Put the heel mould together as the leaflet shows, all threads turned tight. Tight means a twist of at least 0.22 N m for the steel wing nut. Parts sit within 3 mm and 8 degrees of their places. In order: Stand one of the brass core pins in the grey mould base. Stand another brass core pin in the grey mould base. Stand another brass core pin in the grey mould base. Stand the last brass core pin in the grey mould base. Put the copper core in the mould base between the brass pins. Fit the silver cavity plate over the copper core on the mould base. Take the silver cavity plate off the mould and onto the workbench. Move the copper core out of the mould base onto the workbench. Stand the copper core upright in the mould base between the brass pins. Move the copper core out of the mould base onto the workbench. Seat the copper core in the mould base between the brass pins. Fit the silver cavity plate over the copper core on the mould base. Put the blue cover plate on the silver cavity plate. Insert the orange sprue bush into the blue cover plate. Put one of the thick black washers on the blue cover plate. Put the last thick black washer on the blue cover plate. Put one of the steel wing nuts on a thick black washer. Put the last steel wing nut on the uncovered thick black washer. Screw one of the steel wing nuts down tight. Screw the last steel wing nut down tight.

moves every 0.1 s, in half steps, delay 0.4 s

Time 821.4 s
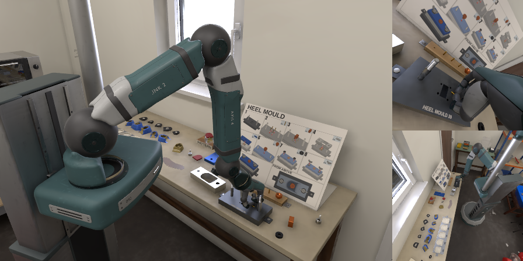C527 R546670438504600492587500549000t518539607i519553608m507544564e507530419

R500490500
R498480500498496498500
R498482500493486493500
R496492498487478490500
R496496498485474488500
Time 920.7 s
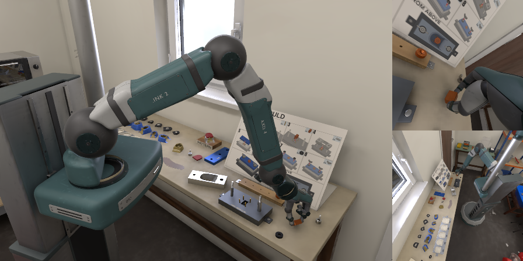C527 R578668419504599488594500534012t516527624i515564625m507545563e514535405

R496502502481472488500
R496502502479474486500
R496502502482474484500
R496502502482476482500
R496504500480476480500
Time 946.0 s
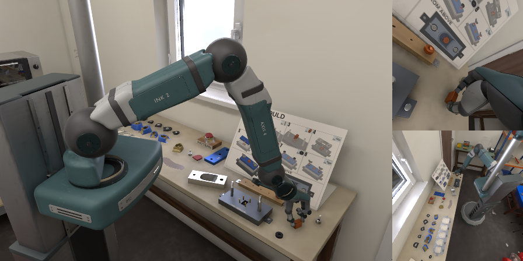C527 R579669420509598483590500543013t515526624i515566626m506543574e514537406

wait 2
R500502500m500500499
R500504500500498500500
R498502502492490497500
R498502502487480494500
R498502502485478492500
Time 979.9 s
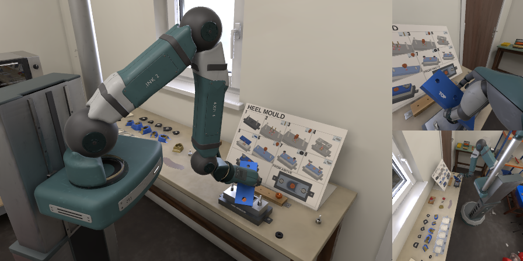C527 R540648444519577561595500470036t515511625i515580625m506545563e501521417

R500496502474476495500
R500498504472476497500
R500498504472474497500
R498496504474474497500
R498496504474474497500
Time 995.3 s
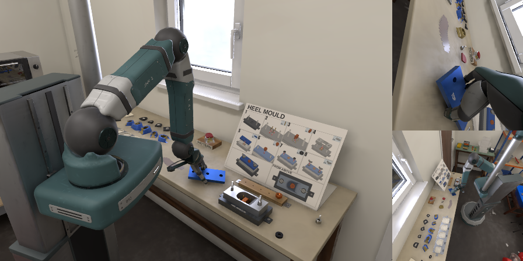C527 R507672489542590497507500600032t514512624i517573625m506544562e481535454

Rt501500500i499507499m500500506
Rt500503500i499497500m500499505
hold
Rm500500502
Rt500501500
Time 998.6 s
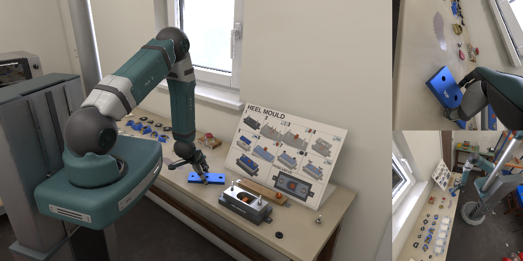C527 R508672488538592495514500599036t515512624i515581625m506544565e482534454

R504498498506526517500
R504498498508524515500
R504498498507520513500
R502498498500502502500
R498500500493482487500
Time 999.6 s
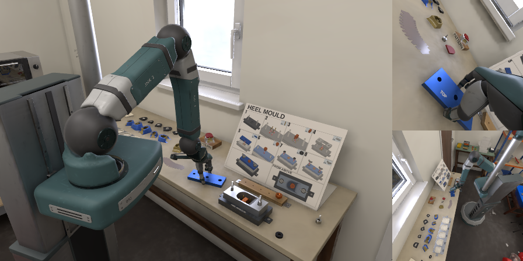C527 R508672488516598493540500592036t516512624i514581625m506545563e483532451

hold
hold
hold
hold
R498498502t499517498i502483498
hold
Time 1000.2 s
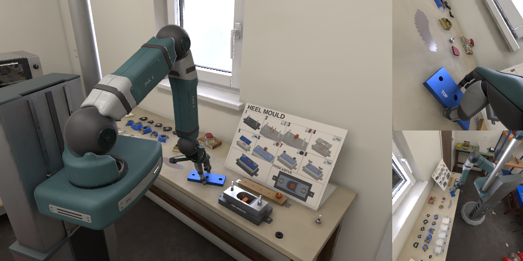C527 R508672488523597492531500595036t516512624i515581625m506545563e483533452

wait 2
R500478496
R505456492500502500500
R517436478500506500500
R526422463500510500500
R536416452500514500500
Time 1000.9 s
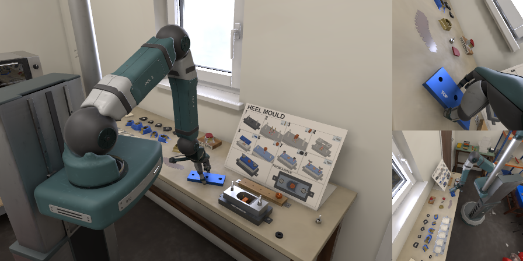C527 R508672488523597492530500595036t515512624i515581625m506545563e482533452

R540418444500516500500
R550432433500520500500
R557452422500524500500
R564478415500526500500
R566496411498526500500
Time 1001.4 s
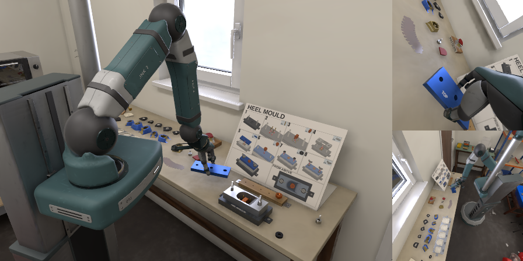C527 R513655481523597491537500593036t515512624i515581625m506545563e480517441

R567508409498528500500
R564514413500526500500
R554514428500522500500
R540510446500516500500
R521506470
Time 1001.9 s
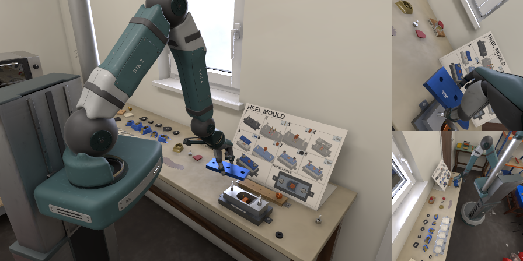C527 R528644460520597486557500582036t514512624i515581625m506545563e483508425

Rt501516499
R502498496500500498500
hold
hold
Rt502517498
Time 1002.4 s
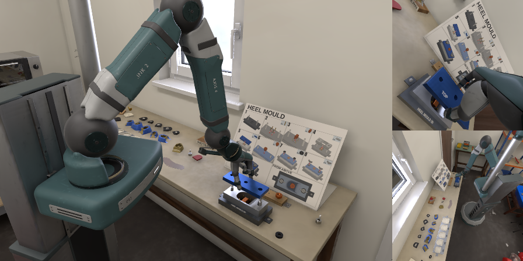C527 R539648445517597483570500571036t514512624i515581625m506545563e491511419

hold
R498502498
R500510498502502502500
R500514500502504502500
R500514500
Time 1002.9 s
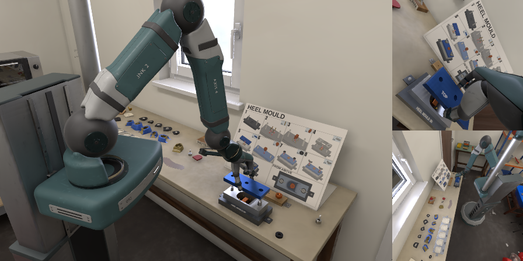C527 R540648444518597483570500571036t515511625i515581625m506545563e491511418

R500514500
R500518500
R500520500
R500518500
R498518500
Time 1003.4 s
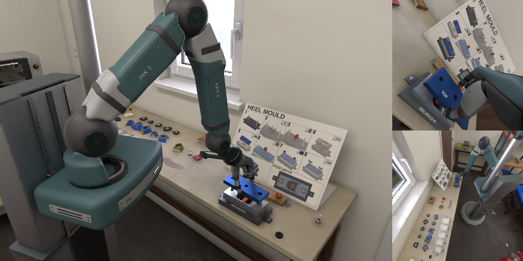C527 R540651444516597484572500570036t516511625i515581625m506545563e493514419

R498516500
R500514500
R500514500
R500510500
hold
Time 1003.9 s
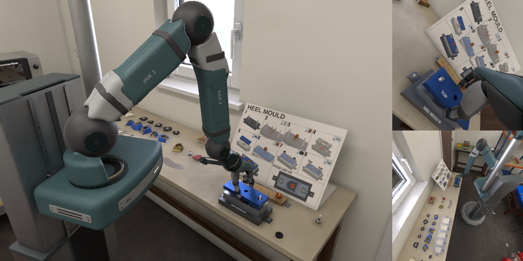C527 R540657444516597484571500570036t516511625i515581625m506545563e497518421

R498498500
hold
hold
R498500500t500509499i500492499
Rt501500500i500499500
Rt500498500i500502500
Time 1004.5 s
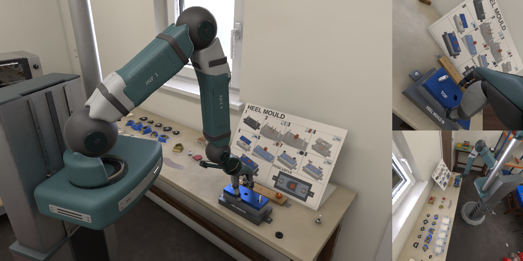C527 R540660444516597484571500570036t515511625i515581625m506545563e499521422

Rt500496500i500504500
Rt500491500i500509500m500499503
Ri500509500m500499506
Rt500495500i500505500
Rm500500506
Rm500500506
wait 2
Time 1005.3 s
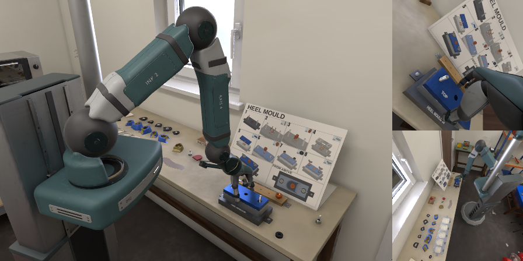C527 R540660444516597484571500570049t515503625i515590626m506544566e499521422

R500482500
R500464500
R500458498
R500464498
R500480500
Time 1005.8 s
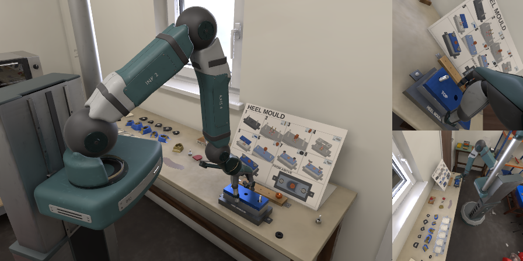C527 R540660444516597484571500570051t514502625i515591625m506544574e499521422

hold
R500500500
hold
hold
hold
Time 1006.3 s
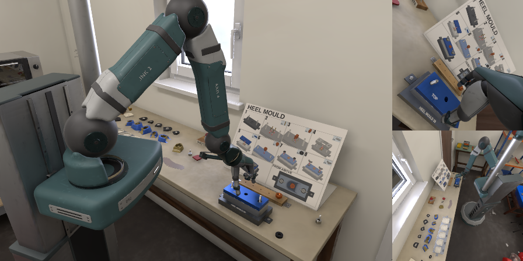C527 R540651444516597484571500570051t514502625i515591625m506544574e493514419

Rt501500500i501501500m500500501
Rt501497500i502504500m499501512
Rt500492500i505510500m499513534
Rt500488499i506510500m499544547
Rt500489499i507509499m501557537
Rm501547517
Rt500497499m501526502
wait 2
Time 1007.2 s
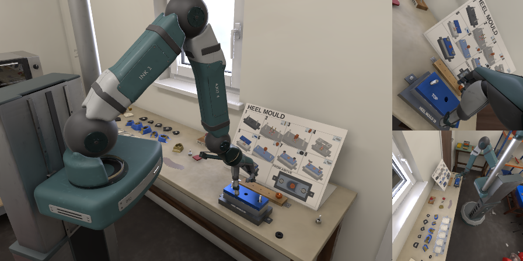C527 R540651444516597484571500570070t515494624i519601625m505557609e493514419

hold
hold
hold
hold
R520500504500502502500t500505501i500497501m500498500
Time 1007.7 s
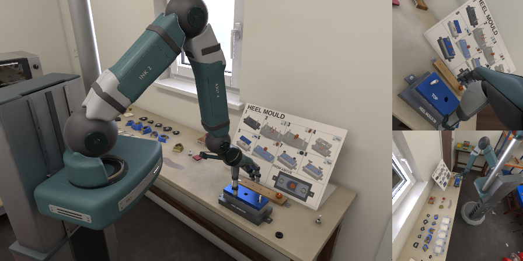C527 R540651444516597484571500570096t515487623i524605624m506606625e493514419

R543502511502506502500t500517502i500486501m500488500
R565502515504508502500t500517501
R580502519504510502500t500513501i500489500m500488500
R586504520504510502500t500511500i500490500m500488500
R584508520504508502500t500513500i500489500m500488500
R576524519504508502500t500512500i500490500m500488500
R563542513502506500500t500509500i500489500m500488500
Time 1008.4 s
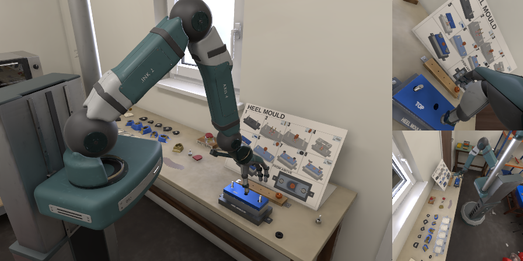C527 R548652446514598484574500567079t515501625i524593626m506597625e496516419

R541546509502504500500t500500499i500499500m500499500
R522538504t501506499i500496499m500497499
R508522501t500499500m500499500
Rt500506499i500494499m500494499
Rt499500500i500498500m500496500
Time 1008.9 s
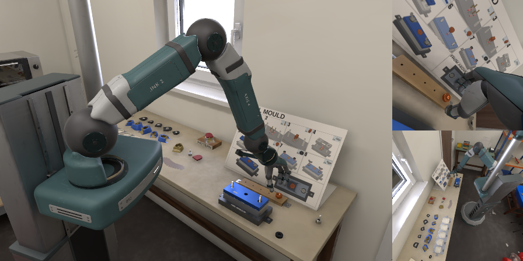C527 R570659451510598486579501561043t515518625i524577626m506577626e504527421

Rt500504499i500499500m500498499
R500500500t500499500m500501500
R500510500t501505500i500497500m500498500
R500518500t501511498i499494499m500495499
R500522500t501515497i499492499m500492498
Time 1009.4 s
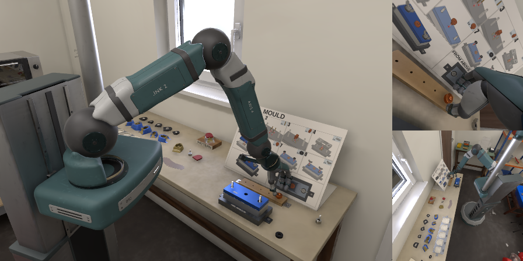C527 R572663452510598486580500560037t515521624i524573625m506574625e507533422

R500520500t499494501i500503501m500502501
R500512500t499489502
Rt499487503
Rt500495501
Rt500506500i500494500m500495500
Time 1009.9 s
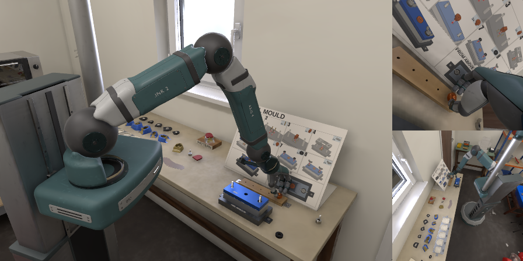C527 R572666452510598486580501560022t516531622i523568624m506569624e509535422

hold
Ri500494500m500495500
Rt500505500i500494500m500495500
Rt500504500i500494500m500495500
Rt500504500i500494500m500495500
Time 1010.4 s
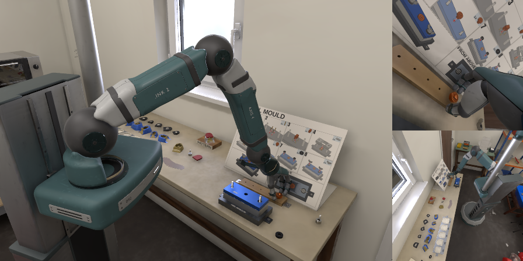C527 R572668452510598486580500560036t515521625i524572626m506573625e509537422

Rt500504500i500493500m500495500
Rt500499500i500499500m500495500
Rt501507498i499495498m500497498
Rt502521493i498489496m500492496
Rt503528490i498486495m500490495
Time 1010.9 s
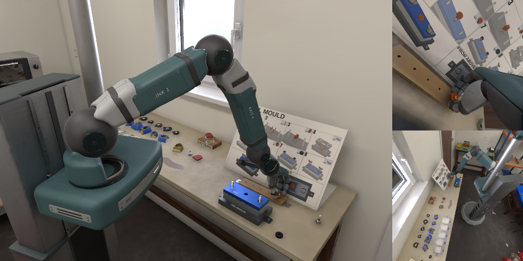C527 R572667452510598486580500560018t515529625i524562626m506564626e509537422

Rt503526490
Ri497486495m499489495
hold
Rt503524491
hold
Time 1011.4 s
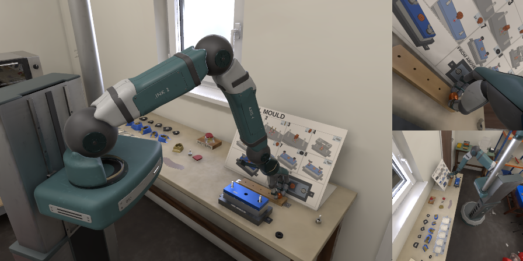C527 R572668452510598486580500560014t515531624i525560626m506562625e509537422

hold
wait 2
R502500498
hold
hold
R500486500t503529488i496482493m500486494
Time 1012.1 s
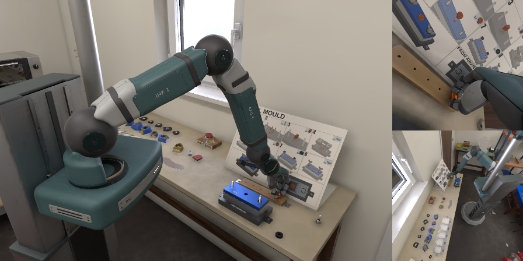C527 R572668452510598486580500560014t515532624i525561626m505562625e509537422

R500470498t502524491i497485494m500489495
R496456498
R488446497
R473436493t503524491
R455432487500498500500t504528489i496484494m500487494
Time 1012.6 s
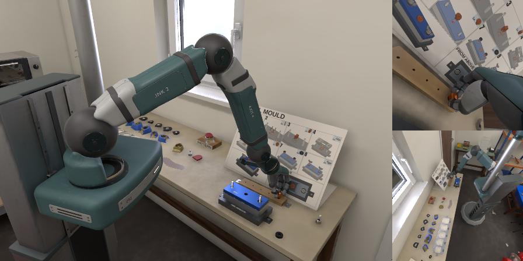C527 R572666452510598486580500560014t515532624i524561626m505561625e509536422

R432454482t504531487i496482493m500486493
R414482476500496500500t505534484i496480492m500484492
R408500476
R410508476500496502500
R426510482t504531486i495482492m499485493
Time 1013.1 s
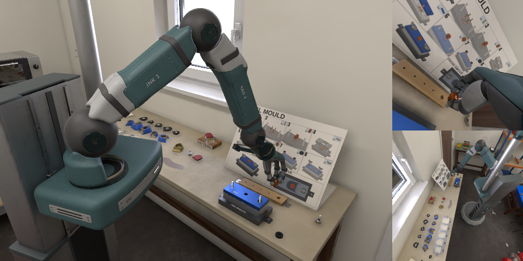C527 R567651450511598486579500561014t515532624i524560626m505562625e501522419

R449510488500498502500t504527489i495484493m499487494
R475506493t504524491i496485494m500489495
R492502497
Rt503524491
hold
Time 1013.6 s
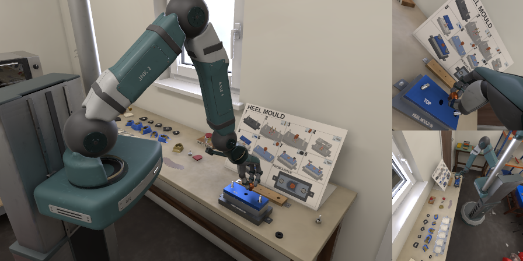C527 R542650444511598487577500563013t515532624i524560626m505561625e494514418

R500500500
R498508502
R498516502500498500500
R498514502
R500508500
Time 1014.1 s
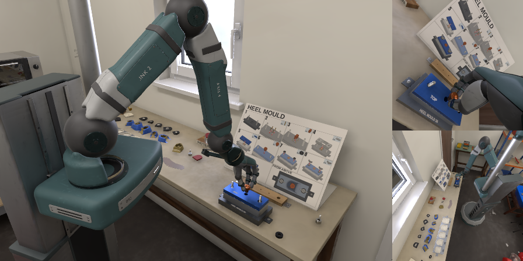C527 R540651443511599487577500564014t515532624i524560626m506562625e493514418

hold
hold
R500506500
R500510500
R500512498t503526490i497484494
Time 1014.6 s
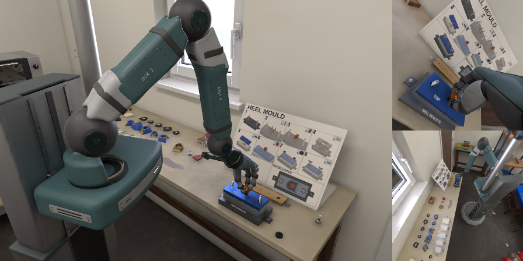C527 R540654444511598486577500564014t515532624i524560626m506562625e495516420

R500514498500500500500t504530488i497482493m499487494
R500518498t505533485i496481492m499485493
R500518498t505534484i495481492
R500516498i495481492
hold
